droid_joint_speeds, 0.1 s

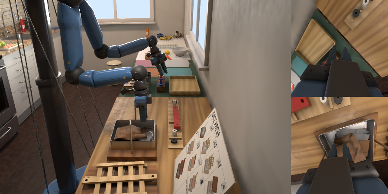R joints 23 -10 112 1 -98 -6, 364 -330 127, 7 -1 -100, -28 -96 -1, 22. L joints -1 10 95 3 -85 -68, 568 193 171, 33 -6 -94, -89 -35 -29, 23. Torso joints 842. Base. Camera 232 -1426 709, 12 91 -40, 99 -14 -3

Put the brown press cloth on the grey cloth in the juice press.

[0.12, 0.06, -0.09, -0.05, -0.02, -0.39, 0.71, 0.00, 0.00, -0.01, 0.00, 0.00, 0.00, 0.76, 0.000, 0.000, 0.000, 0.00]
